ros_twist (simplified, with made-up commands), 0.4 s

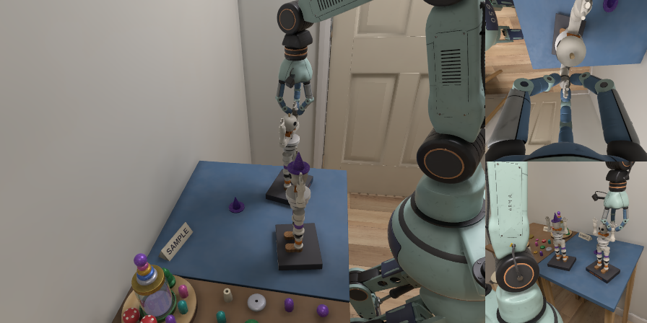R 338 -163 1073, 1 3 -100, 84 -54 -1, 18, tips 0 -18 146, 14 7 146, -14 7 147. Base. Camera 241 736 1549, 23 -78 -59, -97 -23 -8

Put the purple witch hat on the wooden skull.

twist: {linear: {x: 0.000, y: 0.000, z: 0.000}, angular: {x: 0.00, y: 0.00, z: 0.00}}
gripper: {position: 0.036}
thumb: {thumb_x: 0.000, thumb_y: -0.016, thumb_z: 0.000}
index: {index_x: 0.015, index_y: 0.009, index_z: 0.000}
middle: {middle_x: -0.017, middle_y: 0.010, middle_z: 0.000}
cmd_vel: {linear: {x: 0.000, y: 0.000}, angular: {z: 0.000}}
